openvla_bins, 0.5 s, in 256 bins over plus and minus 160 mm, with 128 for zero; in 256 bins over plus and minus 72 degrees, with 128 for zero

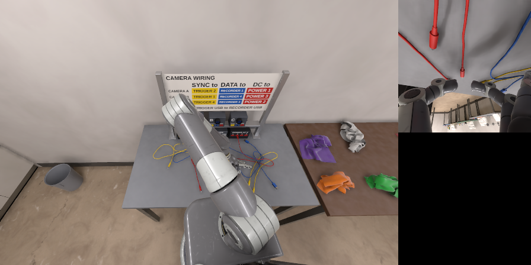R 222 288 971, 36 81 46, 83 -51 24, 26, tips 0 -26 158, 30 125 157, 0 23 161, -30 125 157. Base. Camera 988, 0 -62 -79

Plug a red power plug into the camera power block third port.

128 140 141 128 127 127 24 128 133 127 128 128 128 128 123 127 128 128 128 128 128 128
